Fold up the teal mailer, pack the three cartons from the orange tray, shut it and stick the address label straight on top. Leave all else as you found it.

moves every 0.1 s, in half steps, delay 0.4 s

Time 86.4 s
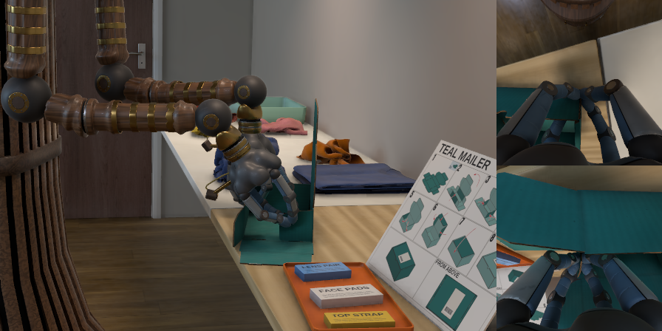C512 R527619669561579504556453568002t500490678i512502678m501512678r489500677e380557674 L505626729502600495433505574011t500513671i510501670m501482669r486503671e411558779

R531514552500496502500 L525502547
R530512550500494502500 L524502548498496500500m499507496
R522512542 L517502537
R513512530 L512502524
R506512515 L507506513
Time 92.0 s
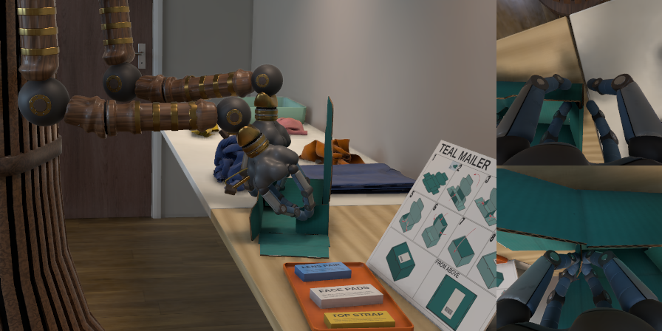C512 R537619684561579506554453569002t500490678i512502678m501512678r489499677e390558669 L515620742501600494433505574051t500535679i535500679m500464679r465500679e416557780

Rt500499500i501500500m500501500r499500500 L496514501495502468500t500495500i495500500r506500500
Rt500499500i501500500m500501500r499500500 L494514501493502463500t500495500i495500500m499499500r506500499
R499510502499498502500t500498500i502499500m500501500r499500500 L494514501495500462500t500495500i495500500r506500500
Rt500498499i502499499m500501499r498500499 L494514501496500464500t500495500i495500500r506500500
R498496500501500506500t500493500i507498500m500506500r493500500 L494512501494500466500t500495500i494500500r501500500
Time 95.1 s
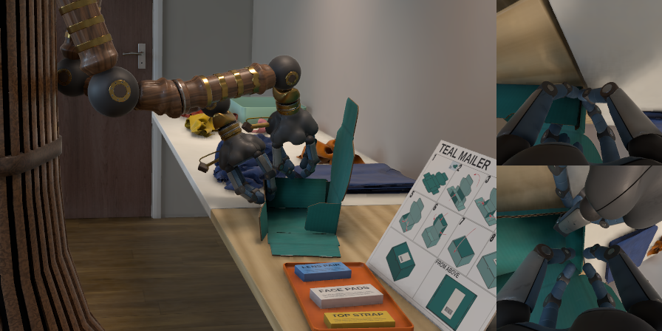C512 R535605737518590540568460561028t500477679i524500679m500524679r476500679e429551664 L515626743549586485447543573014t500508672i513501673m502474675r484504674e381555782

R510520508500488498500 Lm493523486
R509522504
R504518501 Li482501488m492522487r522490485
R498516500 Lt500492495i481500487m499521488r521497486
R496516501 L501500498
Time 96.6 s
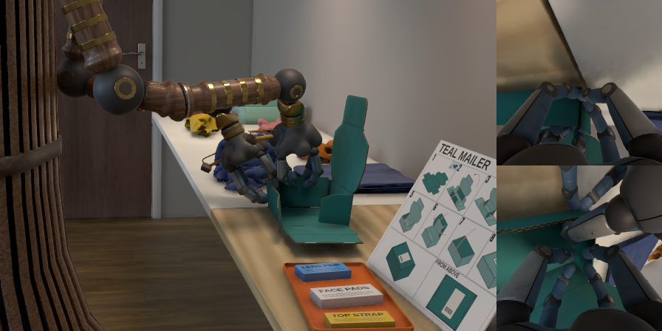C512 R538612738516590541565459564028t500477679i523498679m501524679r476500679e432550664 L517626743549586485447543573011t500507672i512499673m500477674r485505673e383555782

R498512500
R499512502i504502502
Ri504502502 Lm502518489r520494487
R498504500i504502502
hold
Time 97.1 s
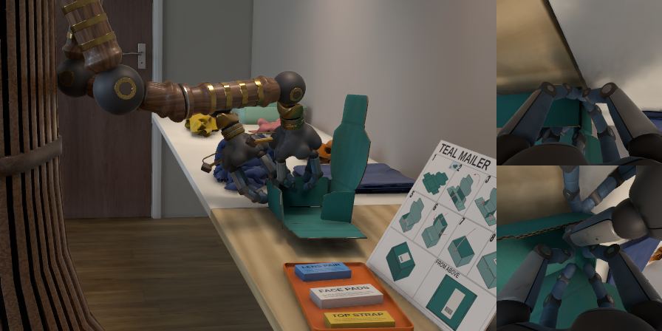C512 R537614738516590541565459564028t500477679i525498679m500524679r476500679e432550664 L517626743549586485447543573011t500507672i512499672m500477674r485505673e383555782

Ri503502501
R500502500t500502500i499501501m500497500r503500500 Lm503518490
R501500498t500508500i492501500m500492500r508500500
R503496495t500505500i495501499m500496499r504500499e506496492
R503490495t500506497i489501495m500490495r510500495
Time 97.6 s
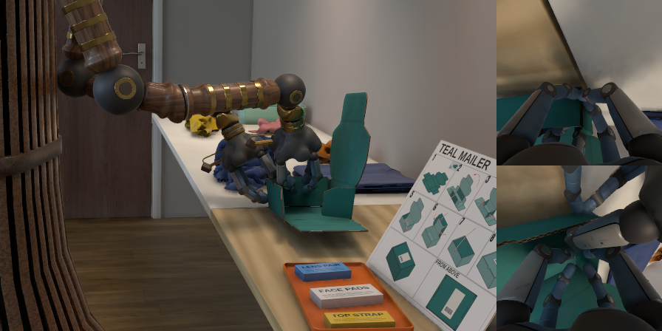C512 R537615738516590541565459564028t500477679i525499679m500524679r476500679e432550664 L517626743549586485446543573010t500507672i512499672m499477673r485505674e383555782

R503482493498500500500t500513492i479500488m500479488r521500488 Lm502519489
R502464500488496503500t500520488i471500481m500471481r529500481 L500502500504500501500m501519488
R504448509477494505500t500517489i475500483m500475483r524500483 L500502500508500500500
R506456525469494507500t500494504i507501505m500507505r493501505 L500502500508502500500
R506476536465492508500t500497504i505500505m501505505r495500505 L500502500508500500500
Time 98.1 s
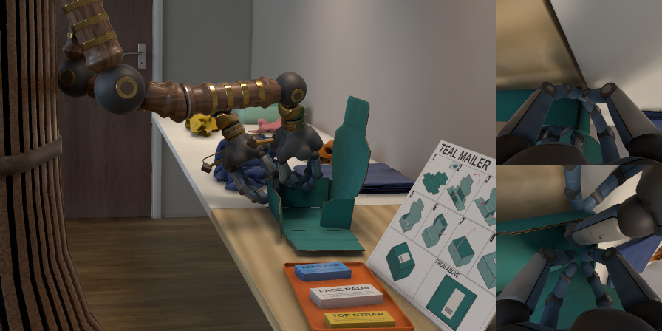C512 R538614737516590541565459564011t500484677i515500677m500515676r485500676e433549663 L517626743549586485447543573011t500507671i512499673m501476674r485504673e383555782

R503490540465492508500i503500504 L500502500509500502500
R503492538469492507500t500498501i502500501m501502501r497500501 L500502498511500502500
R502494524481494505500t500507495i488500493m500488493r511500493 L500502498510500500500
Rt500502500i499500500m499498500r501501500 L500502498508500500500m502518489
Rt500504498i494500497m500495497r505500498 L500502498506500501500
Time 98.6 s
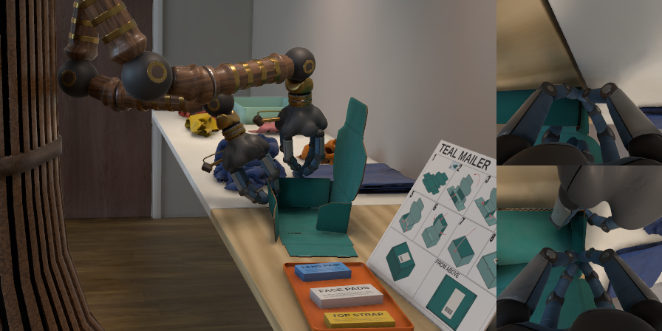C512 R539606742508598518562481576010t500485678i514500678m500514678r486499678e447542667 L517626743548587491446537576010t500507671i512499672m501477674r485504674e385556782

Rt500501500i499500500m500499500r500500501
R498498499500500500500i498500499r501500499
Ri498500499 Lm503517490
R500500498500502500500
R501506494498508500500r502500500
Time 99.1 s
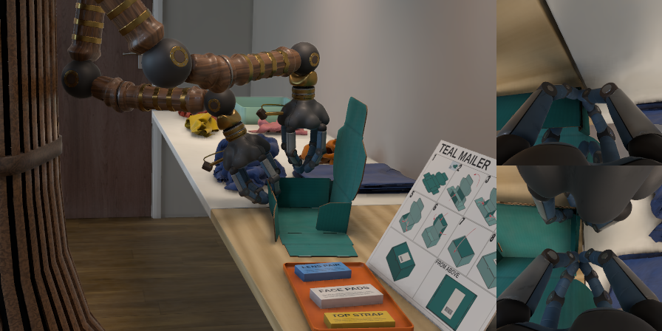C512 R540605746505600506560492579005t500487678i512499677m500512677r488500677e456535674 L517626743547588497446532578010t500507671i512499672m500478673r485504673e387556782

R502510489496514499500
R502512489
R501514494 Li482501488
R499512496
R498510499
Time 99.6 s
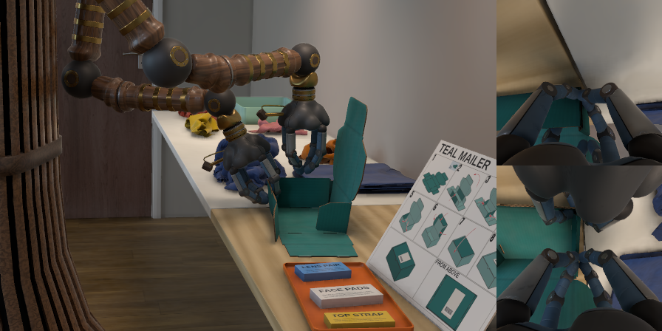C512 R540606745505600505564494577006t500487678i512499678m500512678r488500677e456535675 L518626743547588497446532578010t500507671i512499672m500478673r485504673e387556782

R498510499500502500500
R500514498
R499514496 L502502500502496500500m504517490
L504504499500492500500r520496487
R497508497t500505498i493499497m500493496r506501496 L506506501500490500500
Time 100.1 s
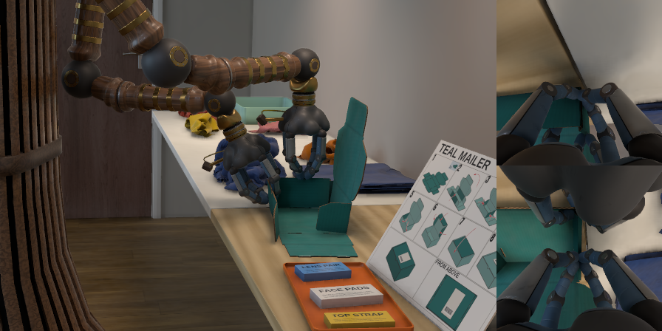C512 R540609744505600504566494575006t500487678i511500677m500513678r488500678e456535675 L518626743547588497446532578010t500507671i512499672m500478673r485504673e387556782

Rt500506497i492499496m500492495r507501495 L510506500501490498500
Ri491499496m500491495r509501495 L512506499501488498500m503516491
R495508497t500506497i491499495m500489494r510501494 L512506499502488500500i482499488
Rt500507496i490499494m500488493r511501493 L511506502
Ri489498494m501487493r512501493 Li482499488m499516491
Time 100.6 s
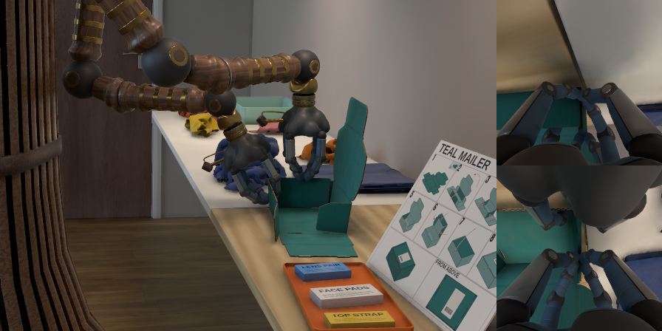C512 R540610744505600504566494575006t500488678i511501677m500513678r487499678e456535676 L518627743547588499441532575009t500507671i512500672m501478673r486504673e388556781

Rt500508495i488498493m501486492r513501492
Ri486498492m501485491r514501491
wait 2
L506502501499492494500t500496498i491500495m500508496r510498494
Rt500509494m501484490r515501491 L502498500496488491500t500500501i499500500m500501500r501500500
L501496498497492495500t500501500i501500500m500499500r499500500
L501496498t500501500i501500500m499499500r499500500
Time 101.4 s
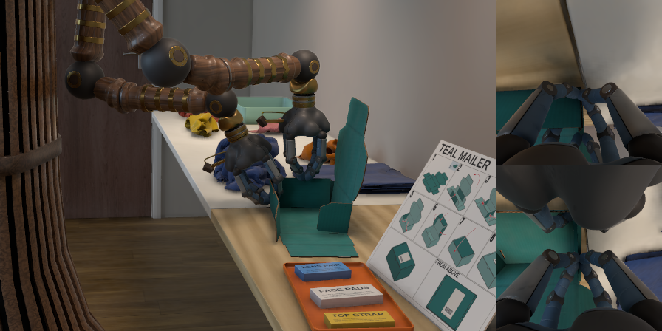C512 R541610744506600504566493575005t500489677i511502677m499513678r487499677e456535675 L518627742547588502437531571008t500507671i512501672m501479672r486504673e390556781

Ri485498491m500483490r516501491 Lt500502499i501500499m499498499r498499499
Rt500510494i484498490m500482489r517501490 L502496500t500502499i501500499
L504496499m498498499
L504498499m498499500
L506498499m498499500
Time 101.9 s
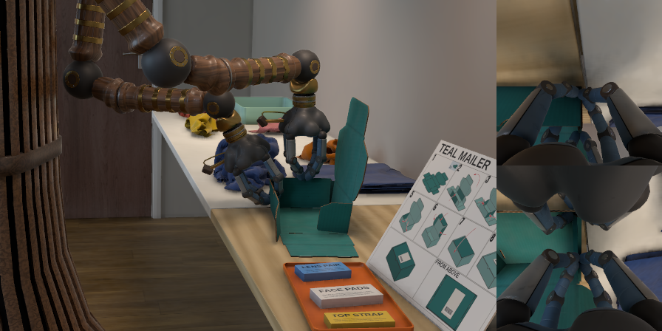C512 R541610744505600504566494575005t500489677i511502677m500513678r488499677e456535675 L519626742549587503434535567012t500509673i515501673m503477673r484505674e388556781

L508498500
Li499498500m498500501
Li498497500
Lr501499500
hold
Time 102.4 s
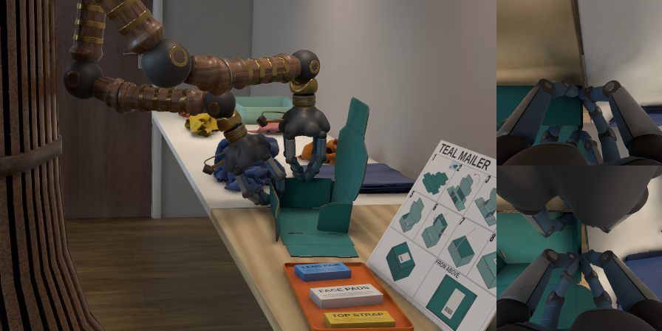C512 R541610744506600504566494575005t500489677i511502677m500513678r488499677e456535675 L519626742549587503434535567017t500511672i517502673m502475672r482504673e389556781

Li498497499
Lt500499500i498496499r501498500
Lt500509506i506497504m499494504r495495504
L510498500t500501501i495498498m499506499r507496497
L512500499t500494497i487498493m499515493r515497491
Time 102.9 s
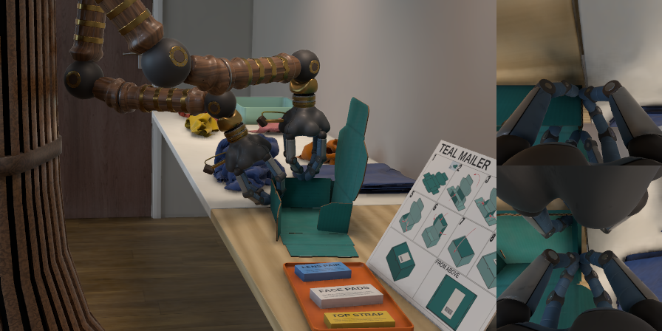C512 R541610744506600504566494575005t500489677i511502677m500513678r488499677e456535675 L519626742549587503434535567018t500512672i516502673m501474673r482504674e389556781

L510500500t500494497i490497495m500511495r511498494
L511500502i490497495m500506497
L509500502t500496498i489497495r509498495
Lt500495497i488497494m499504498r510498495
L507502503i487497493m499506497r511498494
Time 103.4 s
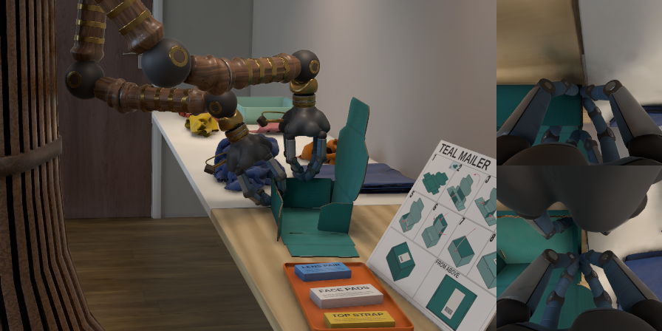C512 R541610744506600504566493575005t500489677i510502677m500513678r488499677e456535675 L520626742549587503434535567018t500515674i518503674m500477674r482502675e390556781

Lt500494496m499507496r511499493
Ri485498491r515501491 L508504500t500494496i487495493m499508496r512499493
Lt500494496i487495493m498509496r512499493
L508504500t500493496i487494493m498510495r512499492
L508506500i486494492m499510495r513499492
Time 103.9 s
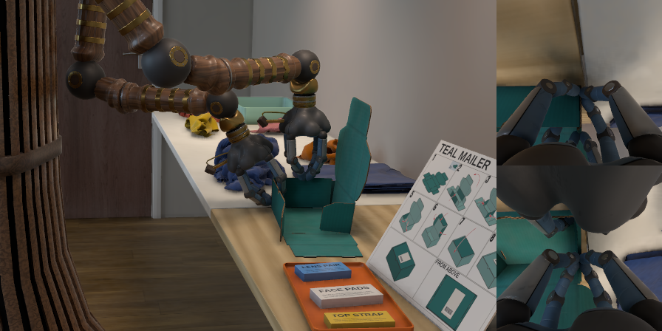C512 R541610744506600504566493575005t500489677i510502677m500513678r488499677e456535675 L520626742549587502434535567014t500513674i516504673m501479673r485502673e390556781

R489506498 L508506500t500492495i485494491m499511494r514499491
R489504498t500509495m501483490 L508506500t500492495i484496491m500513493r516498490
R491502498 Lt500491495i483496490m500514492r517498489
R491500498
Lm500514492
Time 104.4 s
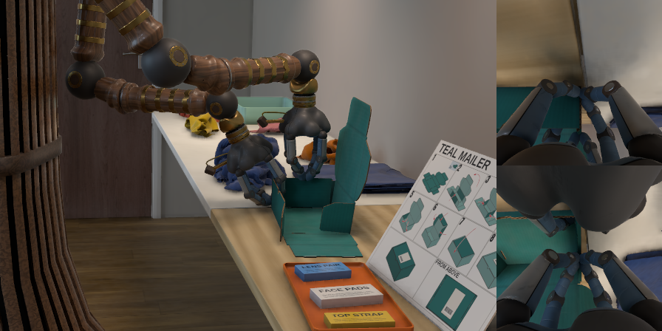C512 R541610744506600504566493575005t500489677i510502677m499513678r488499677e456535675 L520627742549587502434535567012t500512673i514504672m500480672r486502672e390556781

Ri487498492m501484491r514501492 L508506500
Rt500508495m501485491r513501492
hold
Ri488498493m501486492
R492510500
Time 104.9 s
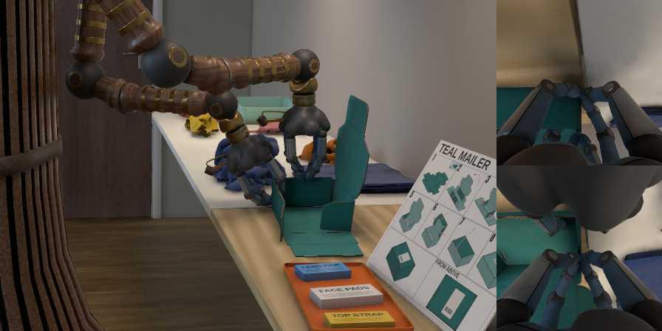C512 R541609744506600504566493575005t500489677i510502677m499513678r488499677e456535675 L520627742549587502434535567010t500511672i514503671m501481672r486502672e390556781

R494516499
R494520499t500507496
R494522499r512501492
R494528499
R495532497r513501492
R495536497t500509495i487498492m501485491
R495538497m501484490r515502491
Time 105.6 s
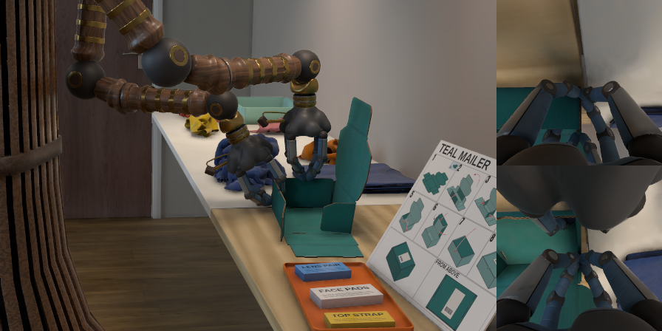C512 R542610744506600504566493575005t500489677i510502677m499513678r488499677e457535676 L520627742549587502434535567010t500511672i514503671m500481672r486502672e390556781

R495538497t500510494i485499491m501483490
Rt500511494r516502490
Ri484499490m500482489
Rt500511493r517502489
R495536497
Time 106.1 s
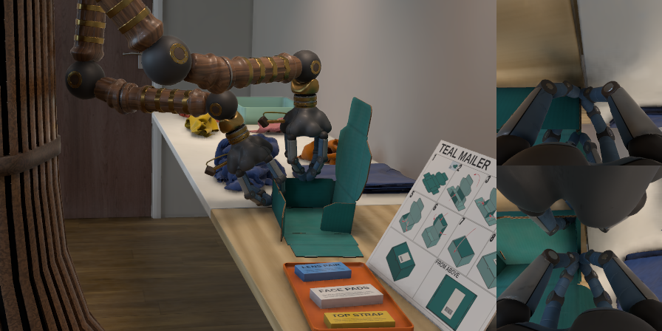C512 R542610744506600504566493575005t500488677i510501676m500512677r488498677e457534676 L520627742549587503434535567010t500510672i514503671m500481672r486502672e391556781

R495524497i483499490 L504506499
R495512497t500512493i482499490m500481489r518502489 L502506500
R495500497t500513493i481499489m500480488r519502488
R496486493t500513492m500480487 L500504500
R501472469499500494500i482499488r518502488 Lt500493495m501515491r517498489
R509462440501500487500t500511494i483499490m500482489r516502490 Lt500493495i484498490
R519472415502500481500t500509495i484498490m500484491r515503491 L492504500m499515491
R529486397501498477500i483497489m500485491r514503491
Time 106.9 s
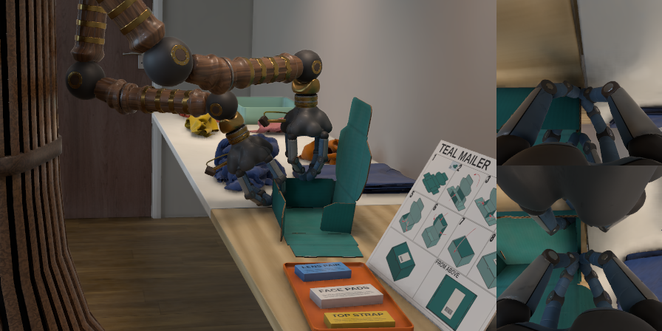C512 R542610744505600504566494575005t500489677i510501677m499512678r488498677e457535676 L520627742549587502434535567010t500510672i513503671m500481672r486502672e390557781

R526496393501498477500i484498490m501490494r513501492 Lt500492495i483499490m495517490r518501489
R523502398501500477500t500507496i486499492m501491495r512501493 Lr518500489
R524504400501500477500t500506497i487499493m501492496r511501494
R526504399500500475500i488499493m501493496e441526467
R526502399500500475500t500503498i491499495m501496498r507501496 Lm496518489r518501488
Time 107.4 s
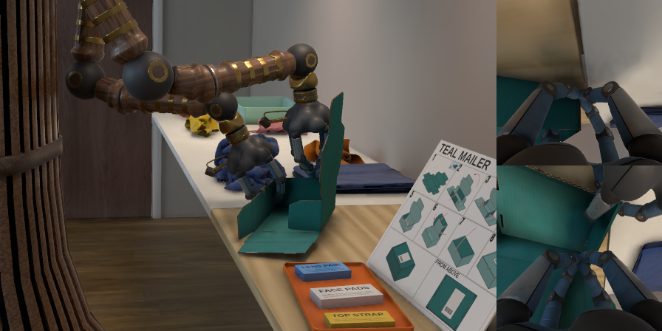C512 R547604724519598505564483575000t500490677i512501678m499508675r488499677e447542665 L520627742549587502435535567009t500509671i512501671m505480672r487500672e390556781

R526504399501500477500t500497501i501499500m501505503r498501502 Lt500497498i490499495m496512494r512501493
R522516417502500481500r497501502 Lt500503502i498498500m496504499r503501499
R518526438501500487500t500498501r496501503 Lt500508504i507498504m496496502r495500503
R513526466498500492500 Lt500510505i510498505m496492503r491500504
R506524488m497500500r495499504
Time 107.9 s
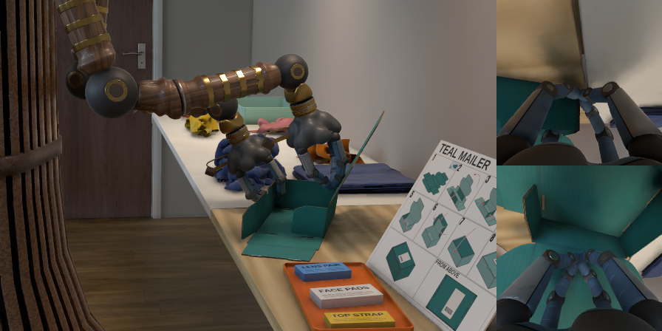C512 R554604696540591507558469575000t500489677i512500679m500509676r489499677e429550656 L521627742549587502435535567010t500509671i512501671m504479673r488499672e390557781

R501524496t500498502m497499500 Lt500496498i494500497m498509496r506500497
R497526497500502502500r494496504 Lt500485492i479500488m498523489r520500488
R493526497t500496503i499499500 Lt500482489i474501483m498529484r525500483
R489528498t500495504i500498501r495494503 Lt500489492i483501488r517500488
R487530497t500494504r495493503 Lt500495497i492500495m498517491r509500494
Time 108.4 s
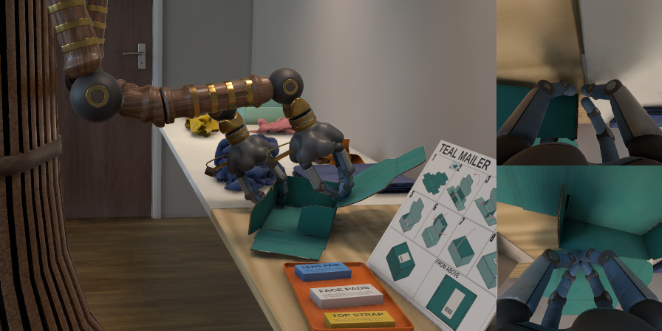C512 R557608685549587507554463576006t500490677i514500679m502515679r489503678e422553655 L520627742549587502434535567029t500519677i520499676m502470677r480500676e390556781

R485532497t500492505i501495502 Lt500501501i500500501m498508497r501500500
Rt500490505i502494502m500496498r496491502 Lt500507504i509500505m497500501r493500504
Rt500488506 Lt500509504i512500506m497496502r489500505
Rt500487506i504492502r497490501
Rt500486507i504491502r498489501 Lt500495498i495500497m497509496r505500497
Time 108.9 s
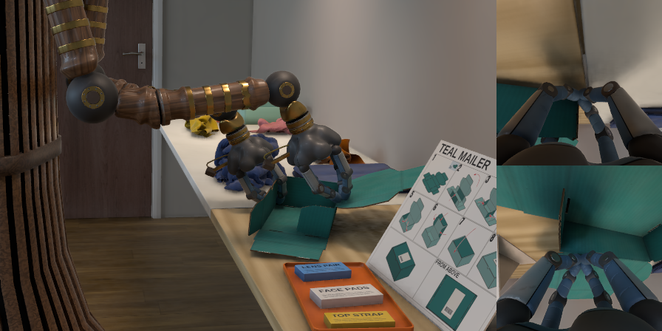C512 R556609685550586507554462575004t500493676i511505677m500517681r487506679e420553656 L521628742549587502434535567016t500511673i509499671m503475675r490500671e391557781

R494528499t500485507r498488501 Lt500485491i480500487m498522488r520500488
Rt500483508i503493502r498487501 Lt500481489i474501483m498528484r526500484
Rt500482508i504493502r499487501 Lt500488493i483501489r518500489
Rt500482508i504493502r499487500 Lt500495497i492500496m497516491r509500495
Rt500481508 Lt500501500i501500501m497508496r501500499
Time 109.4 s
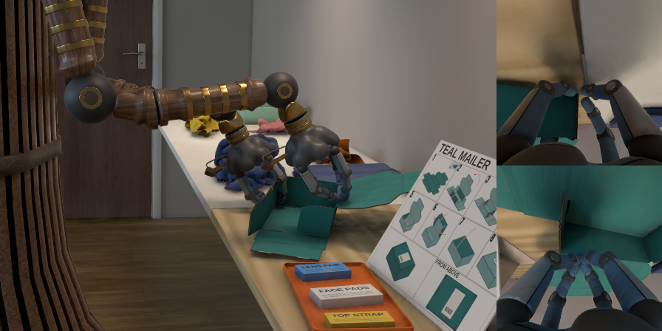C512 R555609685550586507554462575004t500493676i511503678m500516680r486504680e419554656 L520627742549587502434535567023t500515675i516499674m502473676r484500674e390557781

Rt500480509i504495502r500488500 Lt500507503i509500505m497499500r492500504
R493530497t500479509r500488500 Lt500509504i513500507m497496502r489500505
Ri504495502
Rt500478510i504494502 Lt500495497i493500496m497510495r507500496
Rt500478510i505494502r501489500 Lt500484491i478501486m497524488r521500487
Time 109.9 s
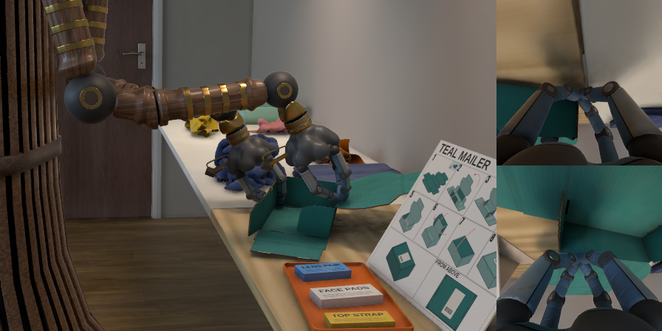C512 R555609685550586507554462575004t500491676i511502678m499515680r486500679e419554656 L521628742549587502434535567017t500512673i510499671m503475675r489499672e391557781

Rt500477510 Lt500482489i474501483m497528484r525500484
Rt500476510i502497501 Lt500490494i485501490m497523487r515500490
Ri499501500r501490499 Lt500497498i495500497m497514493r506500496
Rt500476511 Lt500503502i503500503m497506498r498500502
Ri498502499r501491499 Lt500508505i512500507m497497502r490500506
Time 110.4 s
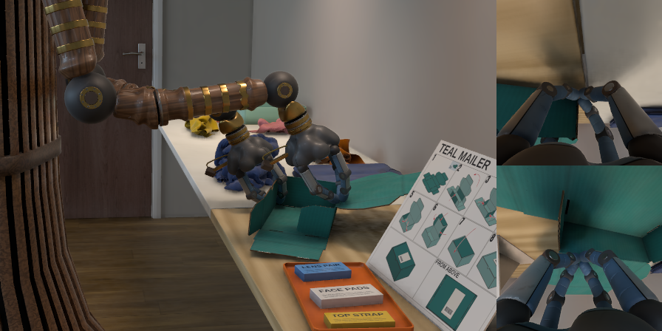C512 R555609685550586507554462575004t500490677i514499679m500513679r486499680e419554656 L521627742549587502434535567016t500511672i509499670m503475675r490499671e391557781

Rt500475511i497502499r502491499 Lt500508505m497496502r489499506
Lt500503501i505500502m497501499r495499502
Rt500474511i496501498 Lt500491495i488500493m498515493r512500493
Ri496501498 Lt500482489i475501484m498527485r525501484
Rt500474511i495500498r502492498 Lt500484490i478501485m498527485r523501485
